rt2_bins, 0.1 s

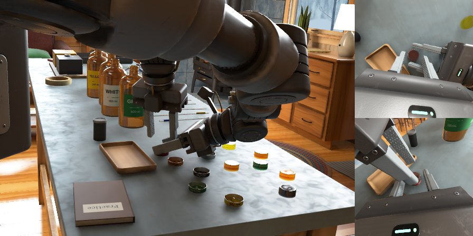R 648 -32 21, -13 89 -44, 99 14 0, 47. L 645 -28 51, 25 4 -97, 14 -99 0, 45. Camera -151 -484 347, 85 45 -27, 48 -87 6

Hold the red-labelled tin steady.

0 128 129 127 128 128 128 157 128 128 123 128 128 128 152
